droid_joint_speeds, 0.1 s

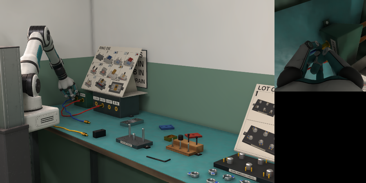R joints -36 46 76 -25 44 136, 682 356 56, 39 -9 -92, 7 -99 13, 3, tips 0 -5 142, -22 7 85, -6 1 131, -12 12 145, 14 6 110. Torso joints 586. Base. Camera -1004 -1433 531, 79 59 -18, 60 -80 -1

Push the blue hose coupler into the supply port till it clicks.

[-0.04, -0.06, 0.11, -0.03, -0.03, 0.07, 1.00, 0.000, 0.000, 0.000, 0.000, 0.000, 0.000, 0.000, 0.000, 0.000, 0.000, 0.000, 0.000, 0.000, 0.000, 0.000, 0.000, 0.000, 0.000, 0.00]
